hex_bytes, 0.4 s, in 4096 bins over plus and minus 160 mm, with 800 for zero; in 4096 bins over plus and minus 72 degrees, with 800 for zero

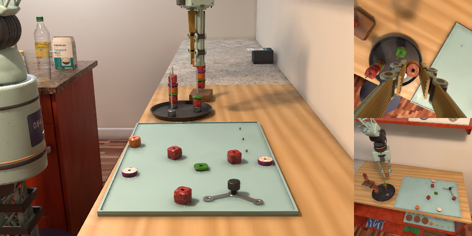R 60 224 1372, 0 100 -2, 29 -2 -96, 31. Base. Camera 1308, -1 30 95, 100 3 0

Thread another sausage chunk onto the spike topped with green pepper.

87865480C800800800D74800800800
